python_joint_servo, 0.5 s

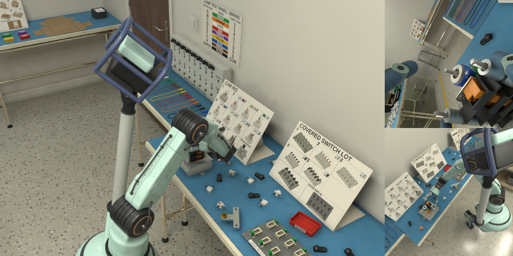R joints -40 29 106 88 64 39, 242 532 186, -41 87 -26, 11 -24 -96, 109, tips 0 -52 148, 61 29 147, -62 30 147. Torso joints 189. Base. Camera 88 -1042 1284, 7 83 -55, 100 -9 -1
arm.servo_j([-0.698, 0.509, 1.851, 1.538, 1.111, 0.672])
arm.gripper.move(0.109)
arm.move_thumb(0.000, -0.052, 0.148)
arm.move_index(0.061, 0.029, 0.147)
arm.move_middle(-0.062, 0.030, 0.147)
torso.move(0.189)
base.move(0.000, 0.000, 0.000)

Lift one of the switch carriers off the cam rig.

arm.servo_j([-0.695, 0.473, 1.854, 1.522, 1.117, 0.708])
arm.gripper.move(0.094)
arm.move_index(0.041, 0.023, 0.149)
arm.move_middle(-0.043, 0.024, 0.149)
